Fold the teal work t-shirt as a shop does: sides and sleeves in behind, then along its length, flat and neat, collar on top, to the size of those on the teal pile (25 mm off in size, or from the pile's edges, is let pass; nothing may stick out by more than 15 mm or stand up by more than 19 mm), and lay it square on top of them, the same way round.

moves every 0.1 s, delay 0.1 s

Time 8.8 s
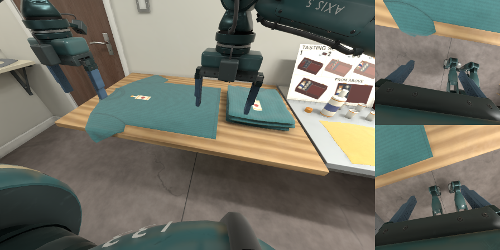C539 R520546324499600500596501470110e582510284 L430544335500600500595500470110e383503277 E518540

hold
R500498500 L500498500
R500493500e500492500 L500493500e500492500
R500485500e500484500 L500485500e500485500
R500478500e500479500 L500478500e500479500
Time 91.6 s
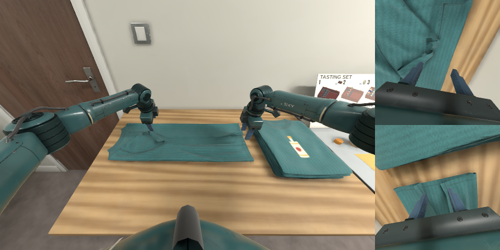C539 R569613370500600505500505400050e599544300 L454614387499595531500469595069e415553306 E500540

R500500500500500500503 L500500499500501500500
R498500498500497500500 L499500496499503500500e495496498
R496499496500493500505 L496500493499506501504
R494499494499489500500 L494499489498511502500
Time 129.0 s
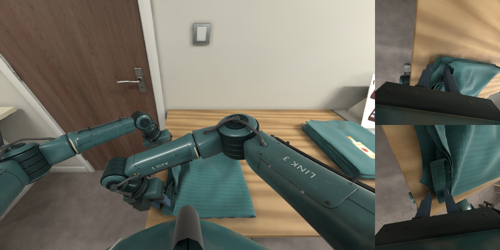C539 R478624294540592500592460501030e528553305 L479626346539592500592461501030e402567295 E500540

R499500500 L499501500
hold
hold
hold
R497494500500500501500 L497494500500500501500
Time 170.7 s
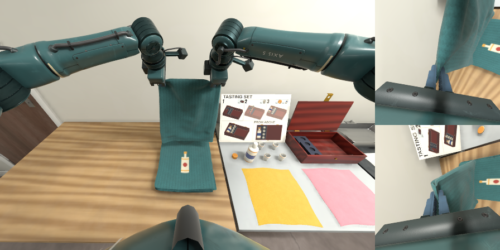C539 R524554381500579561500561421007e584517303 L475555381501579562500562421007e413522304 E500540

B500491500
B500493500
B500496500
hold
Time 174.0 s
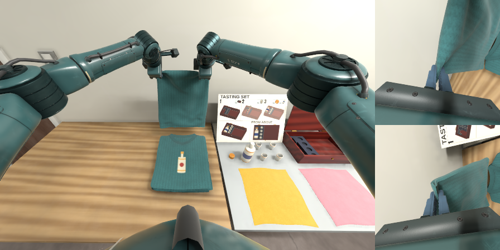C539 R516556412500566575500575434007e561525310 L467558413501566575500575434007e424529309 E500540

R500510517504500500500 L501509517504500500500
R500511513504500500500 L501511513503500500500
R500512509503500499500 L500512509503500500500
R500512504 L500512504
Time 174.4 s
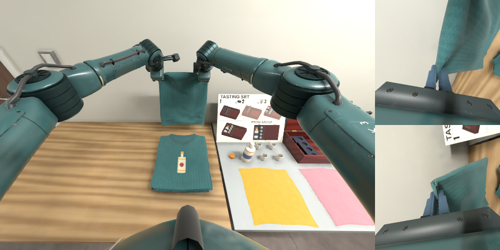C539 R516561420501562578500578438007e554531311 L468563420500562578500578438007e431532311 E500540

R500513501501500500500 L499514501
R500515500 L499515500
R500518500 L500517500501500500500
R500520500 L500519500
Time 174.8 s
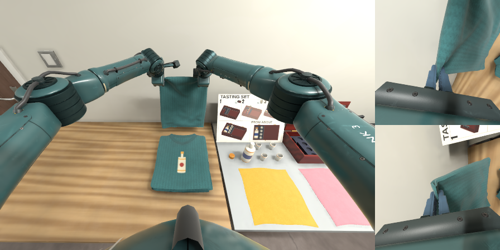C539 R516567420501562579499579438007e554533312 L468568420500562579500579438007e431535311 E500540

R500519500 L499519500
R500516499 L500516500
R500512500 L501512500
R500505500
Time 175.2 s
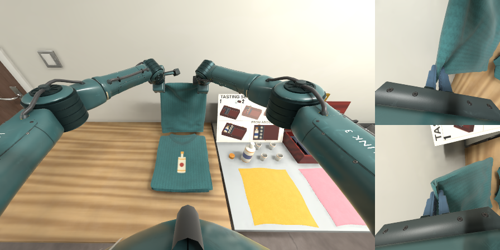C539 R516575420501562579500579438007e554537312 L468576420501561579500579439007e430539311 E500540

L500502500
hold
hold
hold
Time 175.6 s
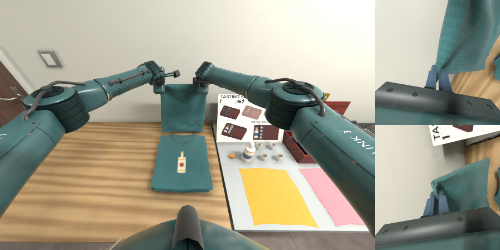C539 R516575420501562579500579438007e554537312 L468577420501561579500579439007e431540311 E500540

hold
hold
hold
hold
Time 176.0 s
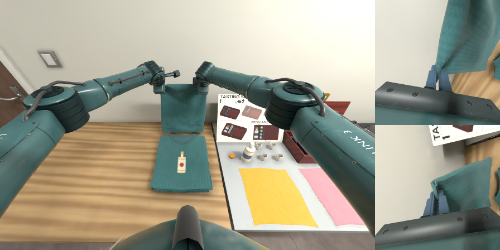C539 R516575420501562579500579438007e554537312 L468577420501562579500579438007e431540311 E500540

hold
hold
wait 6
R500500500
R500503499 L500503499
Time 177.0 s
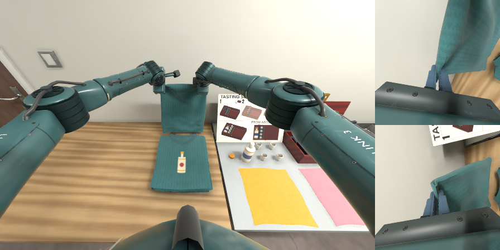C539 R516575420501562579500579438007e554537312 L468577420501562579500579438007e431540311 E500540

R500507498 L500506497499500500500
R500509495499500500500 L500509495
R501509492498500500500 L500509492499500500500
R501507489498500500500 L500507489498500500500
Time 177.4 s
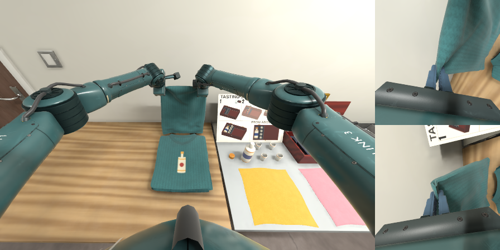C539 R516578418500563578499578437007e555538312 L468580418501563578500578437007e430540311 E500540

R500504487498500500500 L499504487498500500500
R500502485498500500500 L500502485498500500500e487495498
R500502483498500500500 L499502484498499500500
R500502483498500500500 L500502483498500500500
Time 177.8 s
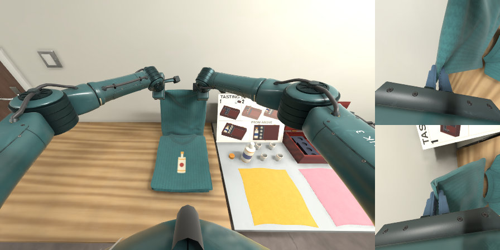C539 R516581412500565576499576435007e561537312 L468582413501565576500576435007e424541310 E500540

R500502484498500500500 L500503483497500500500
R500502484497500500500 L500502484497500500500
R500502484 L500502485
R500502484498500500500 L500502485498500500500
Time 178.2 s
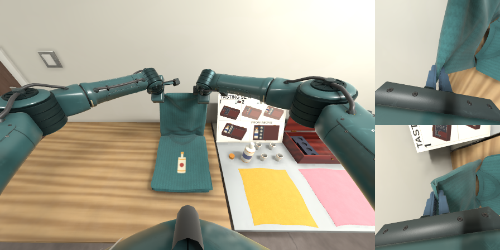C539 R516582405500568573499573432007e567535311 L468583406500568573500573432007e419540308 E500540

R500502485497500499500 L500503484497500500500
R500502485497500499500 L499502484497500500500
R500502484498500500500 L499502485498500500500
R500502484498500500500 L500502485498500500500
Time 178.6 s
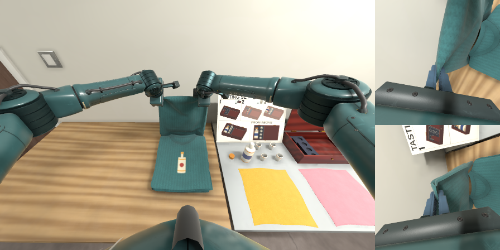C539 R516583398501571571499571429007e572534310 L467584398500571571500571429007e414539306 E500540

R500502485497500500500 L501502484497500500500
R500503485497500500500 L500502484497500500500e493496497
R499502485497499500500 L499502485497500500500e492495496
R500502487 L500502488
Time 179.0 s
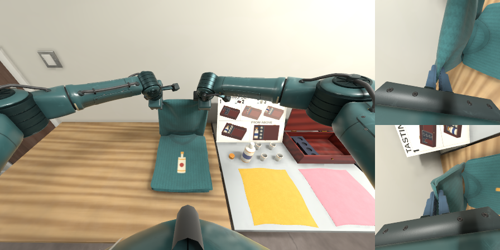C539 R516584392501573568499568427007e575533310 L468585392500573568499568427007e411538305 E500540

R500501491499500500500 L500501492
R500500496 L500500496
L499500499499500500500
hold
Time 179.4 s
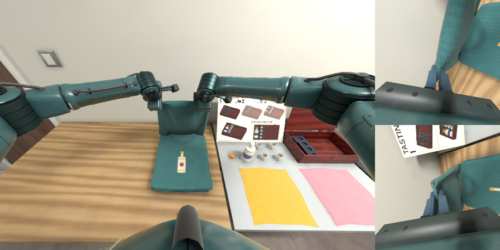C539 R516583389500574567499567426007e577532309 L468585389500574567499567426007e409537305 E500540

hold
hold
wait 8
R500500497 L500501497
R500501493e503496499 L500501493
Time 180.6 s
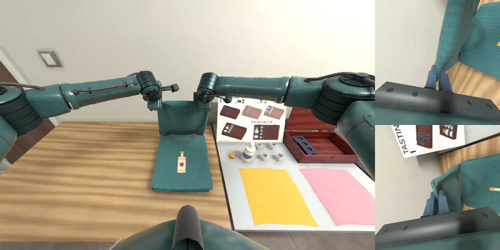C539 R516583389500574567499567426007e577532309 L467585389500574567499567426007e409537305 E500540

R500502489e505495498 L500502489
R500503486 L500504486
R500505484499500500500 L500506484
R500505485 L500505485
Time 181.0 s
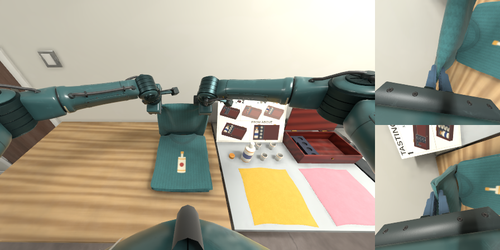C539 R516585383500574567499567426007e579531308 L468587383501574567499567426007e406538303 E500540

R500505485 L500505485
R500506485 L499506486
R500507486 L500506486
R500507487 L500506486
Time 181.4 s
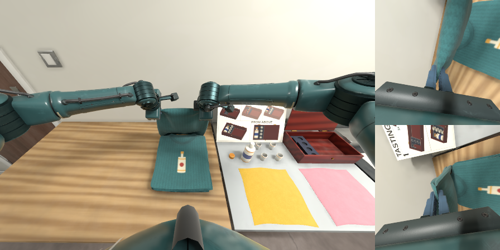C539 R516587377500574567499567426007e582532307 L468589377501574567499567426007e403539302 E500540

R500507487 L500507487
R500507487 L499507488500499500500
R500507487 L500508487
R500508487 L500509487
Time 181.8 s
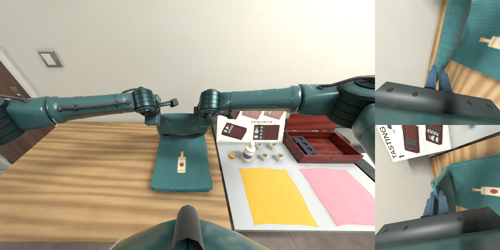C539 R516590372500574567499567426007e583533307 L467591372500574567500567426007e402540301 E500540

R500508487501500500500 L500509488
R500509488 L499509488501500500500
R500510488 L500510488
R500511488 L500511489
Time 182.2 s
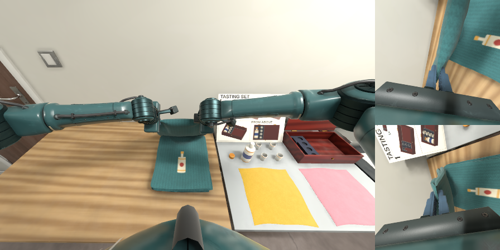C539 R516595366500574567499567426007e585535307 L467596366500574568500568426007e399543299 E500540

R499511488 L500511489
R499511489 L500511489e497502498
R500512489501500499500 L500512489
R500512490 L500512490501500500500
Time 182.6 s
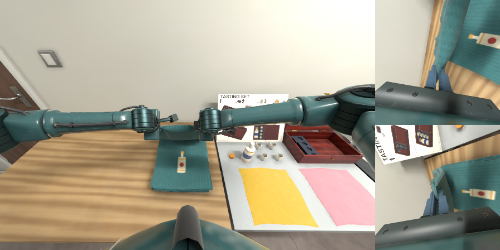C539 R516599362500574568499568426007e585537307 L467600362500574568500568426007e399544298 E500540

R500510492 L500511492
R500506495 L500507495
R500503497 L500503497
hold
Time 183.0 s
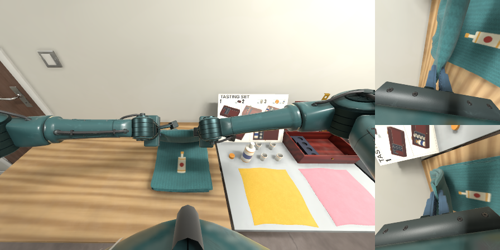C539 R516603359501573568500568427007e585539307 L468604359500573568500568427007e398546298 E500540

hold
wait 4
R500502498 L500502498
R500504495 L500504496
R500508492501500500500 L500507493
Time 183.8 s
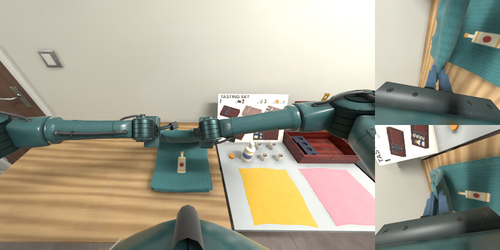C539 R516603359501573568500568427007e585539307 L468605359500573568500568427007e398547298 E500540

R500509491 L500509491501500500500
R500511490 L500511490
R500511489 L499512490501500500500
R500511490501500500500 L499511490
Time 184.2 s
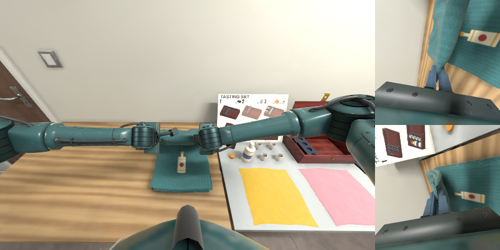C539 R516608355501573569499569427007e585542307 L468609355500573569500569427007e397549297 E500540

R500511490 L500511490501500500500
R500511490 L500511490
R500511490501499500500e499504500 L500511490
R500511490 L500512490
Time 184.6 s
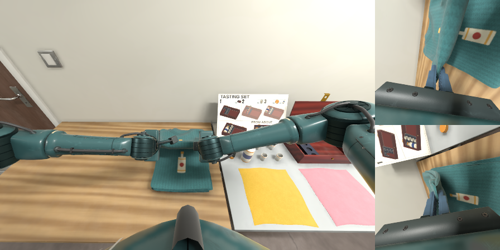C539 R516612351501572570499570428007e585545306 L467614351501572570500570428007e397552296 E500540

R500511490 L500512491501500500500
R500512490 L500512491
R500512491501500500500 L500511491501500500500
R500512491 L500511491
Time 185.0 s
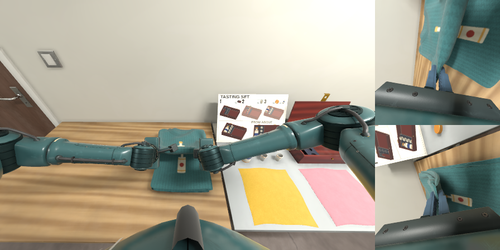C539 R516618346500571570500570429007e585549306 L467619346501571570500570429007e397556295 E500540

R500511491501500500500 L500512491
R500511491 L500512491501500500500
R500512491 L500512491e502507499
R500512491501500500500 L500512492501500500500e502505500
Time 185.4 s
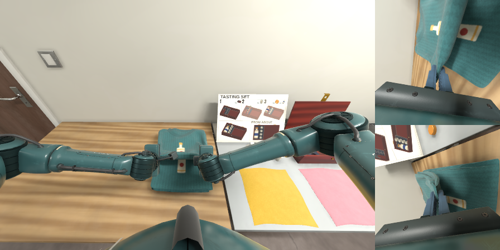C539 R516623342500570571500571430007e584553306 L467625342501570571500571430007e397560294 E500540

R500512491 L500512492501500500500
R500512491501500500500 L500512491
R499511492 L500512491501500500500
R499512491501500500500 L500512492
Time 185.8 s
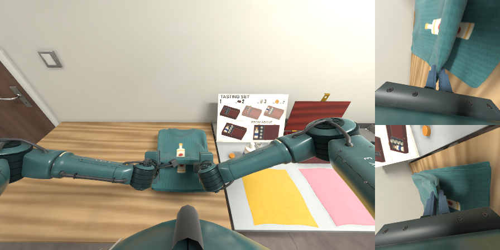C539 R516628339500570572499572430007e583557305 L467630339501569572500572431007e397563293 E500540

R500512492e495506500 L499513492501500500500
R501513492e491500503 L500513493
R500512493501500500500e486494506 L500512492501500500500
R500510494e486493506 L500509494
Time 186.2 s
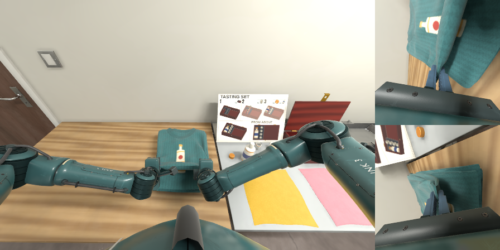C539 R516634335500569573499573431007e579558307 L467635335501569573499573431007e398567292 E500540

R500506496e490495504 L500507496
R501503498e495497502 L500503498
L500501499
R500500499
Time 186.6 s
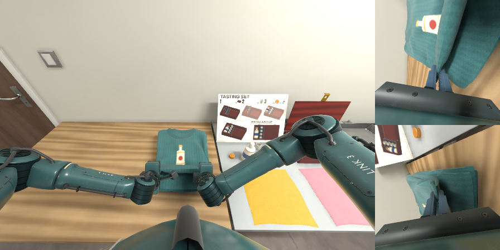C539 R516635334500568573499573432007e577556308 L467637334501568573499573432007e398568292 E500540

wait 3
R500501499 L500501499
R500502497501500499500e495498502 L500502497
R500504495e491497503 L500503495501500500500
R499504494e490497503 L500504494
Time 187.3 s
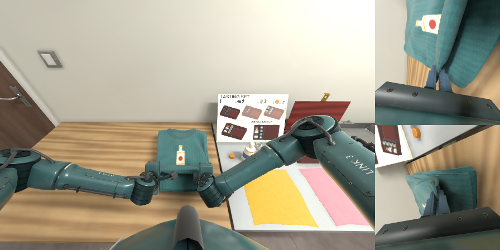C539 R516636334501568573499573432007e576556308 L467637334501568573499573432007e398568292 E500540

R500505494e491496503 L500506494
R500505494501500500500e490497503 L500506493
R500505494e490497503 L500505493501499500500
R500505493e490496503 L500505494
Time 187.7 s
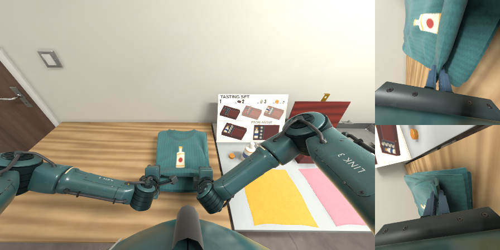C539 R516638331501567574500574433007e571555309 L467640331501568574499574432007e399570291 E500540

R501505493e490498502 L500506494
R500506493e491498502 L500506494
R500506494e491501501 L500506493
R500506494e492500501 L499506493
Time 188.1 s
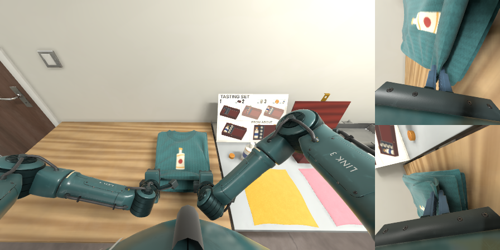C539 R516640328501567574500574433007e567554310 L467642329500567574500574433007e399572290 E500540

R500505494e494502500 L499506494
R500504495e496502500 L500505495
R500504496e498502500 L500504496499500500500
hold
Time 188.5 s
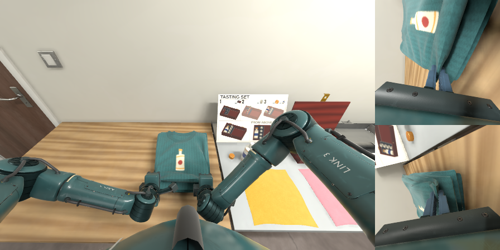C539 R516642327501566575499575434008e564554310 L468643327500566575500575434008e400574290 E500540

hold
hold
hold
R500501499498499500510 L499502499498500500505
R500500500498499500512 L499501500498500500512
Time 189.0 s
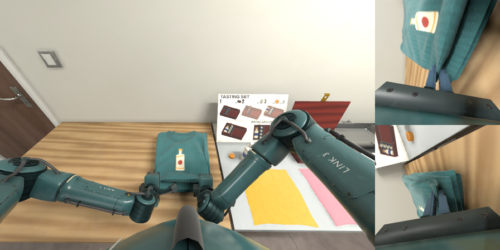C539 R516642327501566575499575434008e564554310 L467643327500566575500575434008e400574290 E500540

R500499502499500500500 L500499502
R500497504500500500510 L500498503499500500510
R500496504 L500497504
R500497503 L500498503
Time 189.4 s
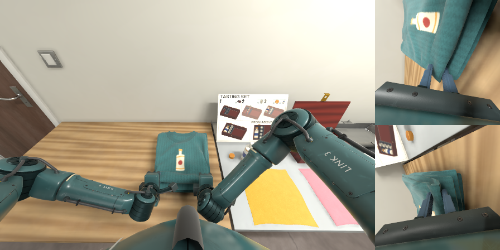C539 R516641327500567575500575433028e565553311 L467642327500567574500574433028e399573290 E500540

L500498503
hold
hold
hold
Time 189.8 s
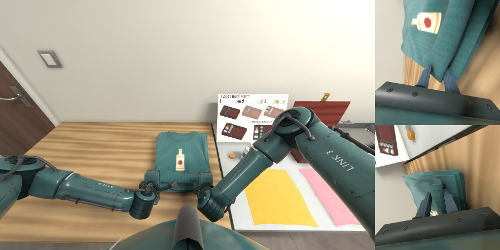C539 R516640328500567575500575433030e565553311 L467642328500567574500574433030e399572290 E500540

R500500498 L500500499
R500500494500500500503 L500501496500500500503
R500500490 L500501490
R500500486500500500503 L500502485
R500500485 L499501484
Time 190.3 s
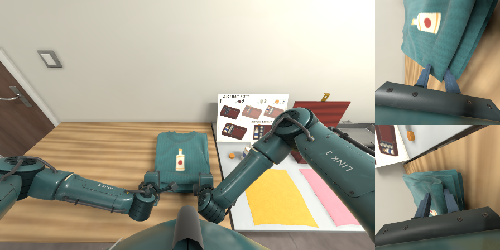C539 R516640325500567575500575433034e565554310 L467642325500567574500574433032e399573289 E500540

R500501485499500500500 L500501484
R500501485 L500502483499500500500
R500502484499501500500 L500502484499500500500e501502499
R500502484498500500500 L500503485499500500500
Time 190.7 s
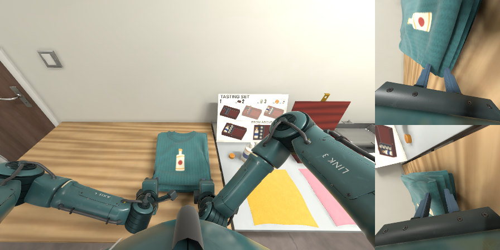C539 R516641318500567574500574433034e564557310 L467642318500568574500574432033e398575288 E500540

R500502485498500500500 L501502485498500500500
R500502487498500500500 L500502487497500500500
R499501489497500500500 L499501489497500500500
R499499491495500500500 L500500491495500500500
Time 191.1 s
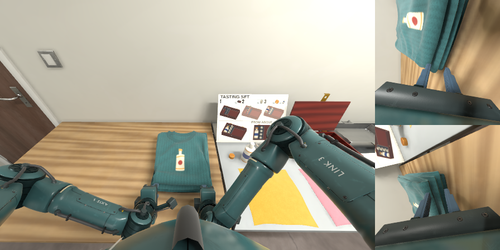C539 R516642312500570572500572430034e563559310 L467643312501570571500571430033e398576287 E500540

R500497491493500500500e502491502 L500497492493500500500
R501494492492500500500 L500493493492500500500
R500491493492500500500 L500491492492500500500
R500488494492500500500 L500488492492500500500
